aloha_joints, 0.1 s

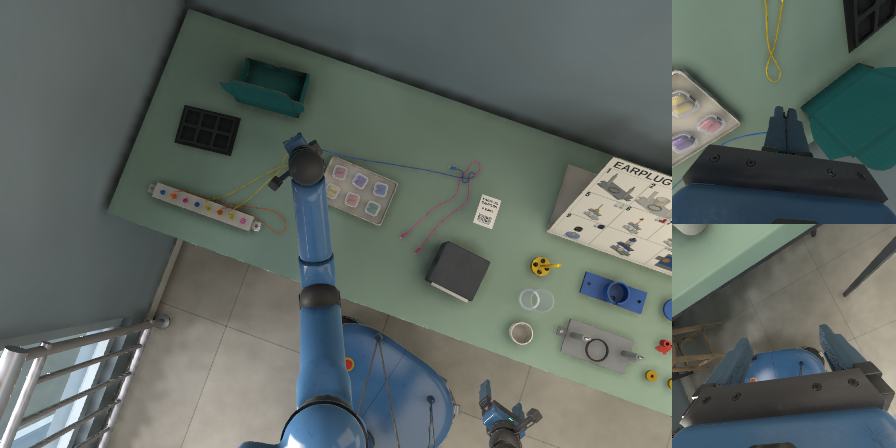R joints -8 -41 139 0 -69 -169, 298 -183 766, 48 7 -87, -2 -99 -10, 94. L joints 40 29 94 -6 -98 -66, 520 608 894, 26 34 -90, 36 84 41, 5. Torso joints 587. Base. Camera 303 349 2245, 8 6 -99, 57 -82 0
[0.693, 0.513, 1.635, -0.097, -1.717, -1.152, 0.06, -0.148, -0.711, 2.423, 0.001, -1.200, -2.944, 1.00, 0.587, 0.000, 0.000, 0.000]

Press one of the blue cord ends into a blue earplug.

[0.817, 0.464, 1.732, 0.016, -1.747, -1.088, 0.00, -0.150, -0.711, 2.423, 0.000, -1.200, -2.942, 1.00, 0.587, 0.000, 0.000, 0.000]
